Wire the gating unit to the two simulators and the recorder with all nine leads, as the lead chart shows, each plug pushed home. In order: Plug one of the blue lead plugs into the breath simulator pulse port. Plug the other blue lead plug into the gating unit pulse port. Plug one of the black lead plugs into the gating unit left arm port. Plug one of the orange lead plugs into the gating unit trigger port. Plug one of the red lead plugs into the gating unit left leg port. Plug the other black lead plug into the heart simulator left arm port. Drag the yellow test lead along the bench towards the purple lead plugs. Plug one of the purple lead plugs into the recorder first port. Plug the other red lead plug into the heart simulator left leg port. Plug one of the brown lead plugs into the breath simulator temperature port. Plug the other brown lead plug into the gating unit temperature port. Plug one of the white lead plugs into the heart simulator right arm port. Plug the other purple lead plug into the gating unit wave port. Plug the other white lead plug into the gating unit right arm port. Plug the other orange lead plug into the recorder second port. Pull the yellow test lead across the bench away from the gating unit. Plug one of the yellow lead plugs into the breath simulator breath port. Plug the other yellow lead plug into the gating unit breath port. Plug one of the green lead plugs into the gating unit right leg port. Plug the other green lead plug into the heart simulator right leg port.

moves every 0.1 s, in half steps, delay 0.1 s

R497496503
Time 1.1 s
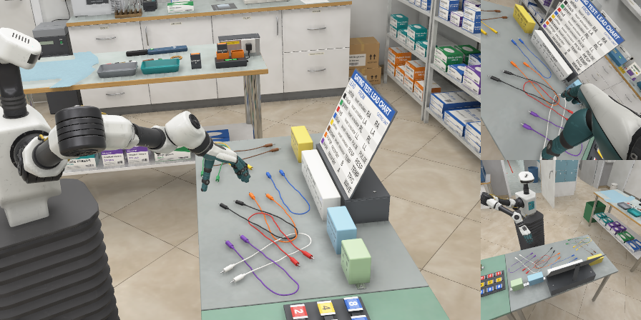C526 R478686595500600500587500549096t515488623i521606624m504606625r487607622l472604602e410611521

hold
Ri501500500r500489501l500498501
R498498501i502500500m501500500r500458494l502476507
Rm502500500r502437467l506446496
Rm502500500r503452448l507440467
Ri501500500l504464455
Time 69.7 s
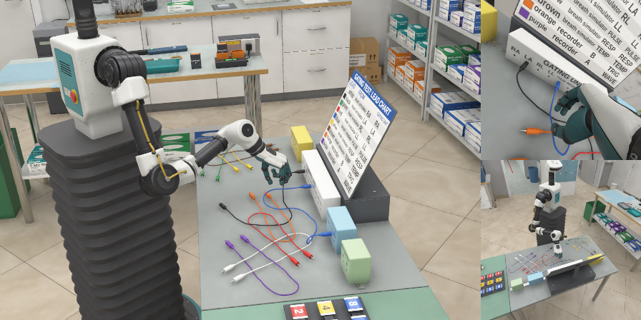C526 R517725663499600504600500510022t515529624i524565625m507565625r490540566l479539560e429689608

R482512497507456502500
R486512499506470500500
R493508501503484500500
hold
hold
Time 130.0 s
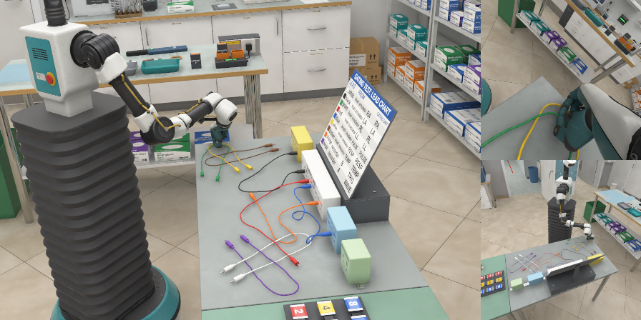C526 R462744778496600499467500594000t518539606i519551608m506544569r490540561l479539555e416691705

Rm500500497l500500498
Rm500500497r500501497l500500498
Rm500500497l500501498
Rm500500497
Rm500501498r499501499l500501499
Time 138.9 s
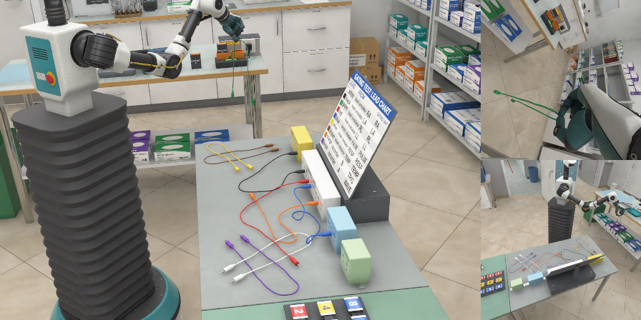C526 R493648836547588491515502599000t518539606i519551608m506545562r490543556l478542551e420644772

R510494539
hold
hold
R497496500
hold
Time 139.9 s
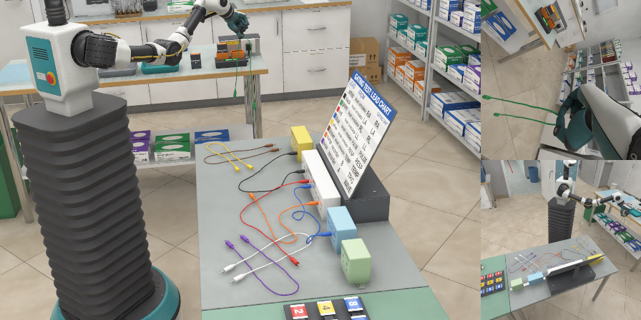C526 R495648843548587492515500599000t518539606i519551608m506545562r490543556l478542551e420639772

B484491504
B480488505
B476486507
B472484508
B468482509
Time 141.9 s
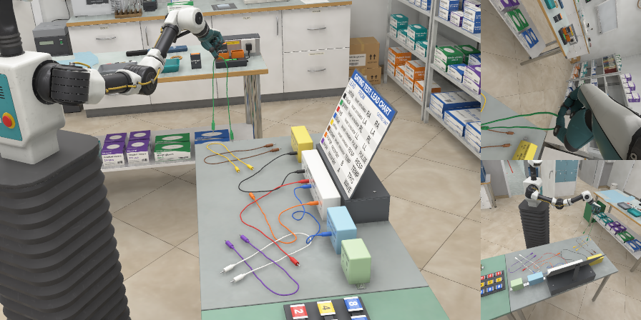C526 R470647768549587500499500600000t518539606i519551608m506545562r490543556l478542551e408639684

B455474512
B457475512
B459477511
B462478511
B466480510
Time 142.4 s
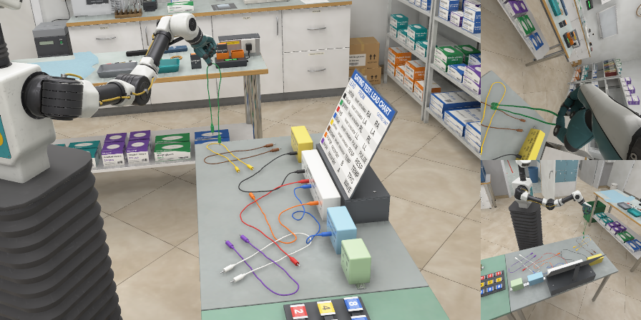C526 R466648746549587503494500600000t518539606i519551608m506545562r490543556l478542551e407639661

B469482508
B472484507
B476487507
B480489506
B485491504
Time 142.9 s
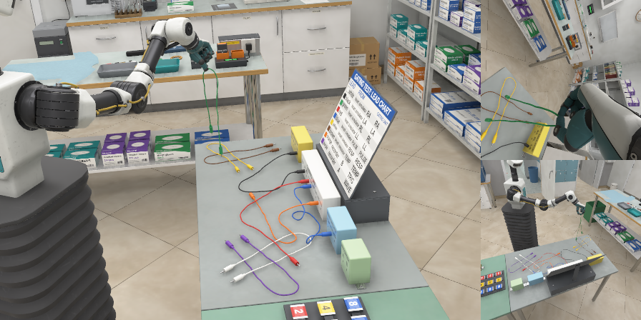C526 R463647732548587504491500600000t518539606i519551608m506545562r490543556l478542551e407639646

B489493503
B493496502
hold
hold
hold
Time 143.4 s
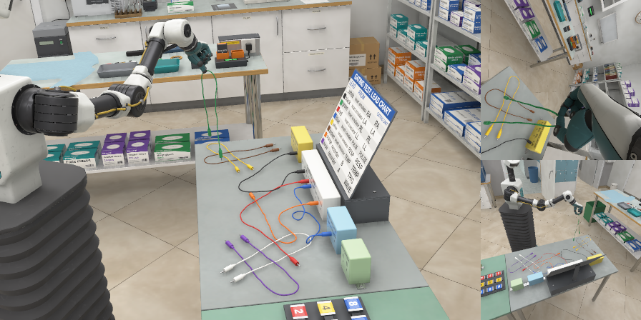C526 R463647728548587505491500600000t518539606i519551608m506545562r490543556l478542551e407639643

R485494489
R479492479
R481492482
hold
R496496498
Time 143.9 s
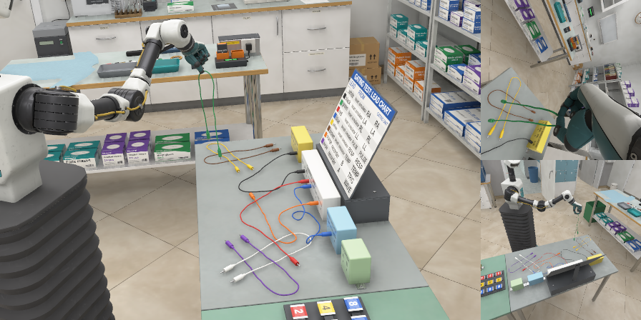C526 R460647726549587505490500600000t518539606i519551608m506545562r490543556l478542551e406642642

hold
hold
R496496498
hold
R496496493
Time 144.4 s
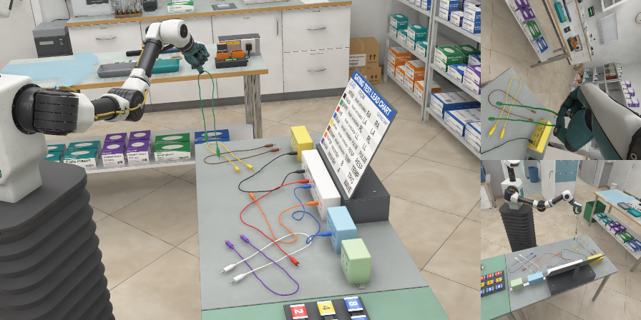C526 R460647726548587505491500600000t518539606i519551608m506545562r490543556l478542551e406642642

R496496493
hold
hold
hold
R498512483
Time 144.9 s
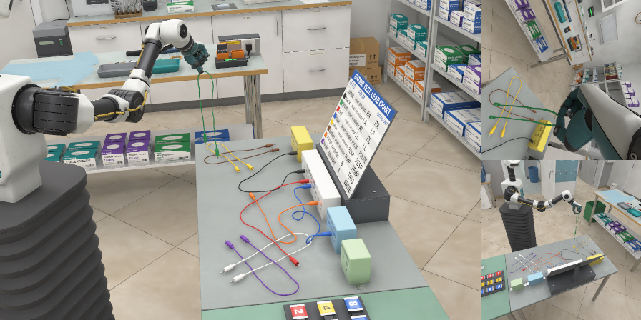C526 R460647726548587505491500600000t518539606i519551608m506545562r490543556l478542551e406643642

R500530466
R503550439500500503500
R505556421500500506500
R507552404499500508500
R507544393498500510500
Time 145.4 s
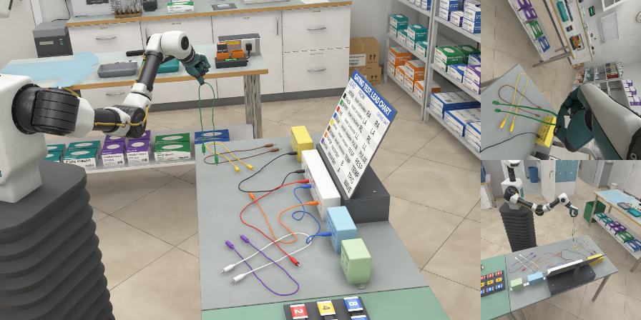C526 R461658713546588505491500600000t518539606i519551608m506545562r490543556l478542551e407661633

R508542387498500510500
R508546390498500510500
R507550393498500513500
R509554397498500515500
R510560399497500518500
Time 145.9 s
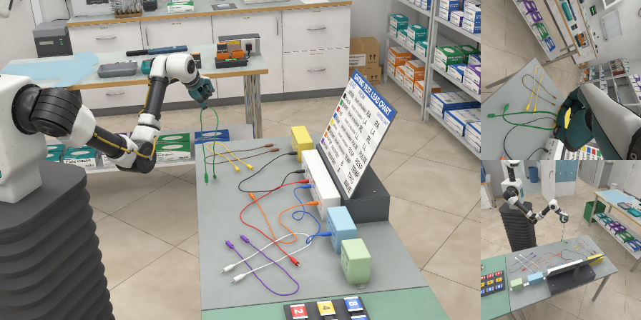C526 R463670686539592504491499600000t518539606i519551608m506545562r490543556l478542551e418678610

R510564401497500518500
R511568403497500521500
R508572406497500524500
R508576411497500527500
R506580415497500527500
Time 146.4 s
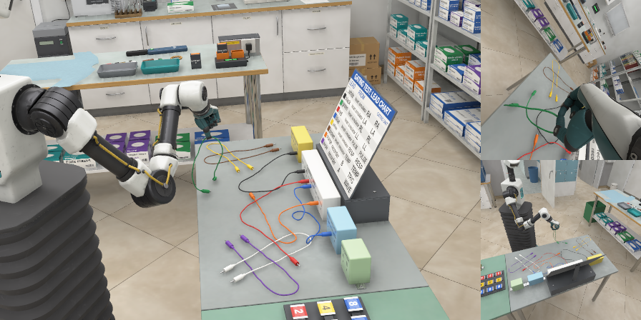C526 R466688662523597502491500600000t518539606i519551608m506545562r490543556l478542551e436680570

R507582420498500525500
R508588424500500524500
R508592430498500523500
R507594435499502520500
R508600440499502514500
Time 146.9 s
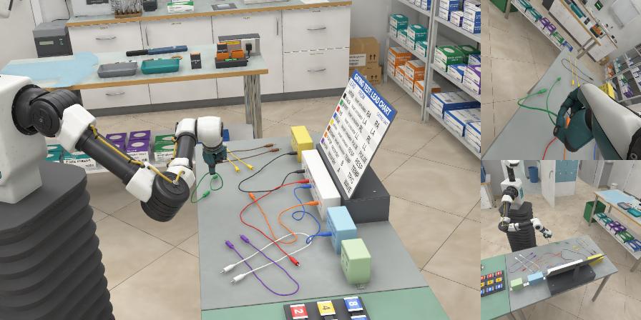C526 R467710642502600500490500600000t518539606i519551608m506545562r490543556l478542551e446664541

R508600445501500510500
R505596454500500506500
R503586463
R499570474
R499556480
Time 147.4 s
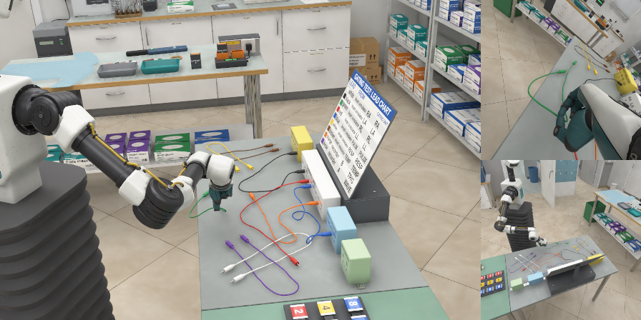C526 R469734630496600500491500600000t518538606i519551608m506545562r490543556l478542551e440669537

R499540487
R498528491
R499514496
hold
R498498501
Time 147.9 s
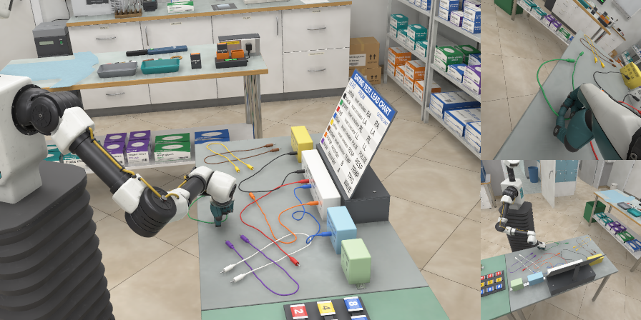C526 R469743627496600500491500600000t518538606i519551608m506545562r490543556l478542551e436673537

hold
hold
hold
hold
R501498504
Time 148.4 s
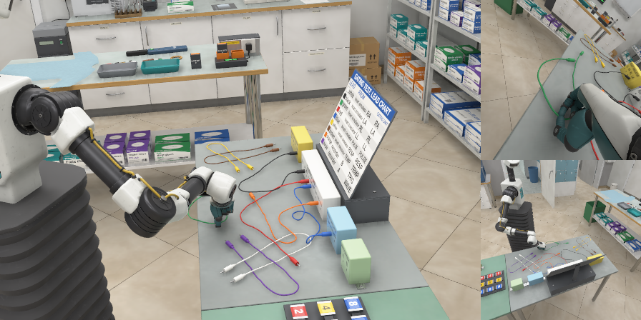C526 R469743628496600500491500600000t518538606i519551608m506545562r490543556l478542551e436673537

hold
hold
hold
Rt500506497i501494496m500500501r499500500
R498496501t499496501i499505500m500498503r500499503l501499503
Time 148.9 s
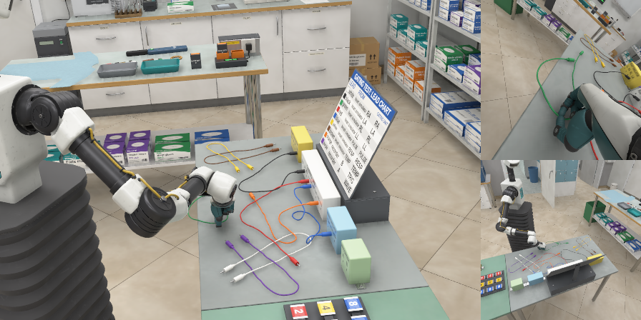C526 R469743628496600500491500600000t518538606i519551608m506545563r490543556l478542551e436673538

Rt498483503i497521502m500499508r500498508l501498507
Rt498477504i496527503m500499506r500499506l500499505
Ri497521501m500500504l500499502
Rt499490500i499510500m500500505r500500502l500500502
Rr500500502
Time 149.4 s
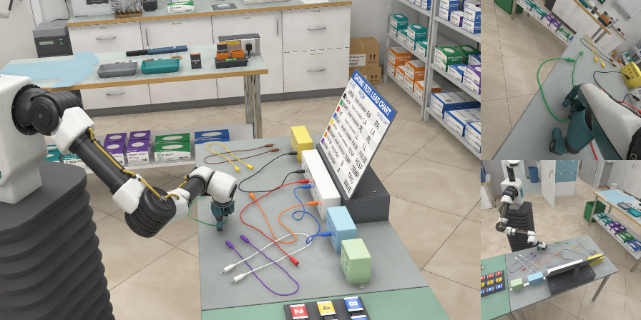C526 R469743628496600500491500600031t515515610i515579610m506543571r490541563l478539557e436673538

Rr500500502
Rr500500502l500500501
hold
Rr500499501
R498496501l501499501
R498492501
R498488501
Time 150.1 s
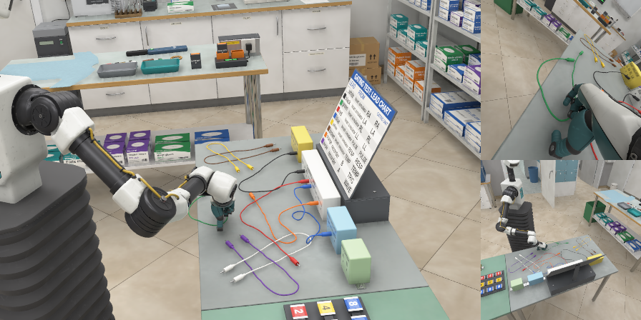C526 R469742628496600500491500600033t515514610i515580610m506544574r490540566l479539560e437673538

R498488501
R498488501
R497488500
R497488500
R498490501
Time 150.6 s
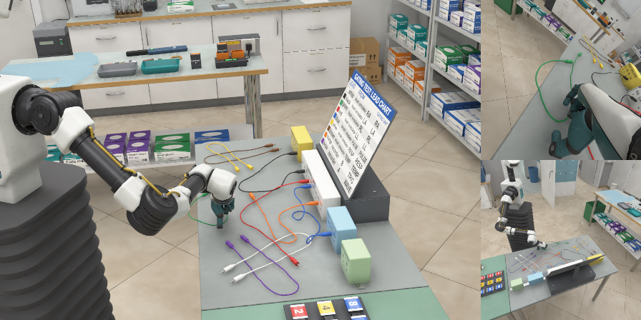C526 R469740628496600500491500600033t515514610i515580610m506544574r490540566l479539560e438671537

R498490501
R498488501
R498486501
R497480503
R498468501
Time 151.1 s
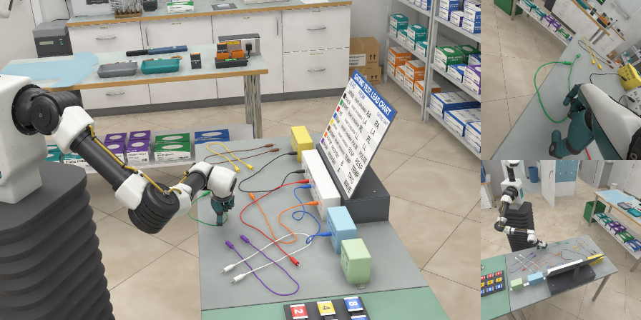C526 R470737628496600500491500600033t515514610i515580610m506544574r490540566l479539560e440668536

R498452501
R500438500
R497438500
R496462501
R496486501
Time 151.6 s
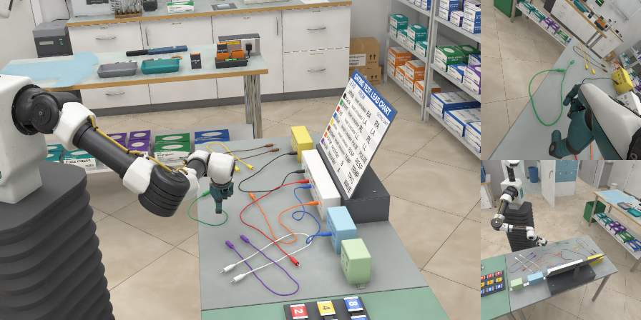C526 R470725628496600500491500600033t515514610i515580610m506544574r490540566l479539560e448654532

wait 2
Ri500501501
Rt501497505i500505507m499500508
Rt503489512i503514513m499508529
Rt499481513i503517512m499535546
Rt498479507i507517505m501559538
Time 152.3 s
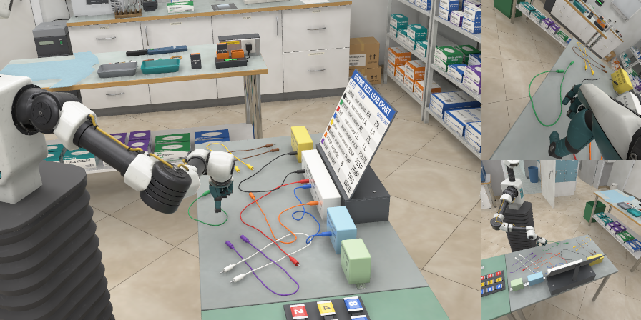C526 R469725628496600500491500600049t517506619i517592622m505547597r490540566l479539560e448654533

Rt501487502i505509501m501545519
Rt500494499i504505500m501527502
Rm500511500
hold
R496496511t499509501i501491501m500489500
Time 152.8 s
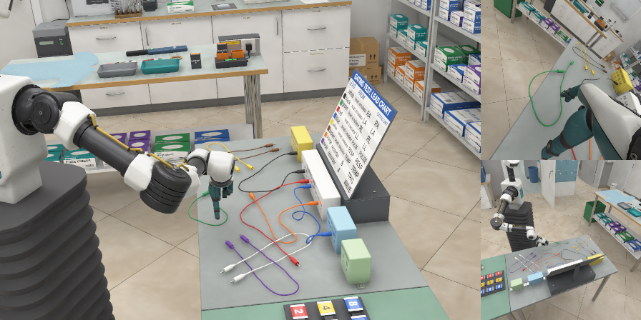C526 R469725628496600500491500600096t515488623i523604625m506605626r490540566l479539560e448654533

R493496538500506500500t500516501i500488500m500489499
R488494556500518497500t500515501i500489500m500490500
R484492551499538496500t500512500i500490500m500488500
R486490520499554496500t500513500i500488500m500488500
R491490471499560496500t500513500i500489500m500488500
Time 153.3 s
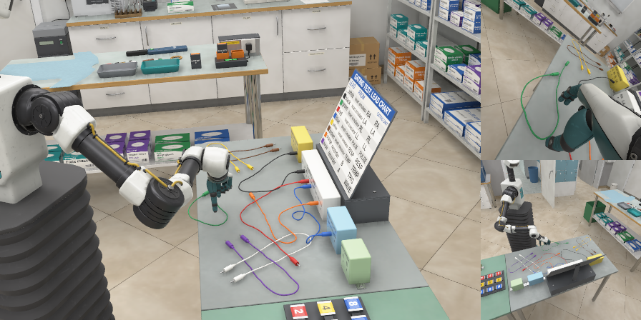C526 R468725637497600500509500600065t515507624i524588626m506588626r490540566l479539560e438671538

R493492434500550494500t500511500i500489500m500488500
R495494425500532494500t500509500i500488500m500488500
R493496443500516497500t500509500i500488500m500488500
R493498471t500509500i500494500m500495500
R495498494t500503500i500495500m500495500
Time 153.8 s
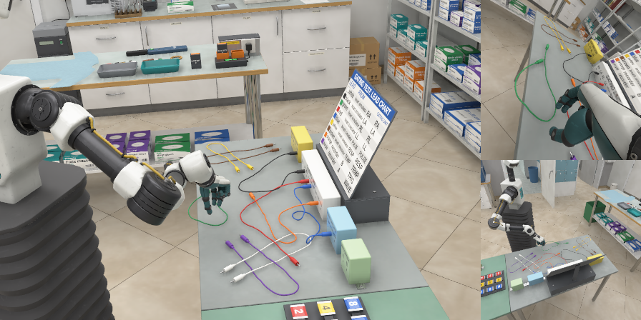C526 R467724623501600500539499592029t515524625i524568626m506569626r490540566l479539560e445651524

Ri500498500m500499500
Rt500504499i500496499m500496499r500500499l500501499
Rt500501500i500498500m500499500r500501500l500501500
Rt500506499i500497499m500497499r500500499l500500499
Rt500500501i500501500m501500500r500500501l500500501
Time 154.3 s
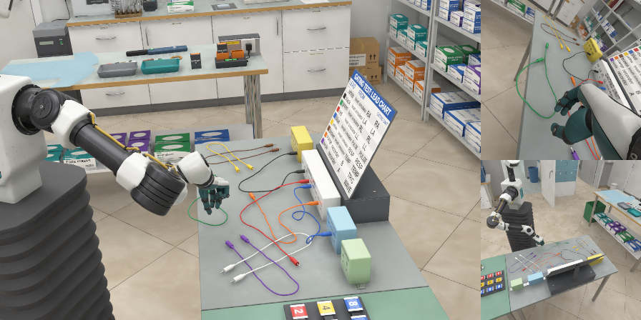C526 R466724623501600500539500592021t515529624i524564625m506565625r490540566l479539559e446650524

R498500501t500499500
Rt500498500m500501500
hold
hold
hold
B499497500
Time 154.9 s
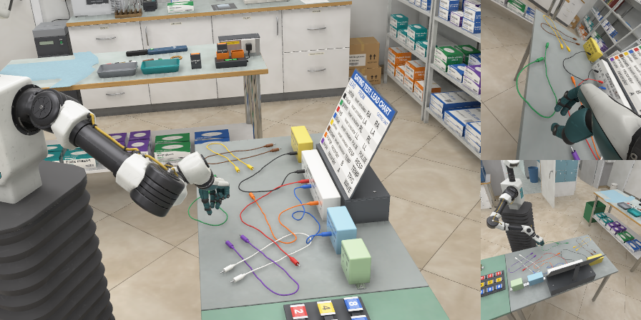C526 R466724623501600500539500592021t515529624i524565625m506565625r490540567l479539560e445651524

B498490500
B497482500
B496475499
B495469499
B494465499
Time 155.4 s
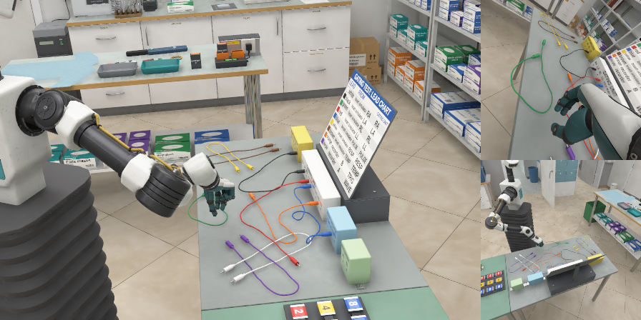C526 R474724618501600500539500592021t515529624i524565625m506565625r490540567l479539560e455650518

B494463499
B494462499
B494464499
B495468499
B496474499
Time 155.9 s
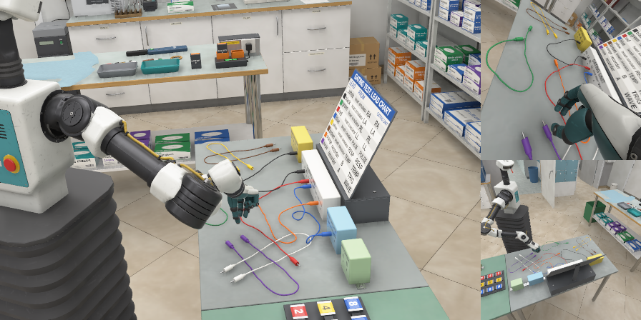C526 R491724606501600500539500592021t515529624i524565625m506565625r490540567l479539560e471651507

B497481500
B498489500
hold
hold
hold
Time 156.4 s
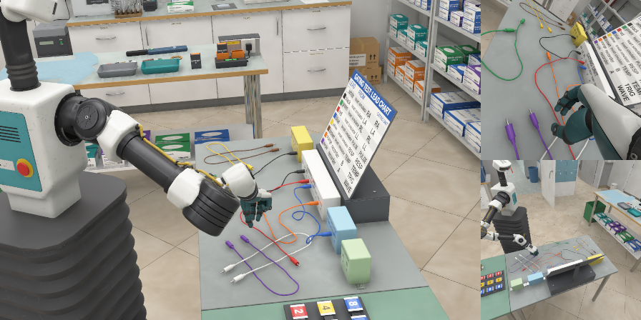C526 R497724602501600500539500592021t515529624i524565625m506565625r490540567l479539560e475651504

hold
hold
hold
hold
hold
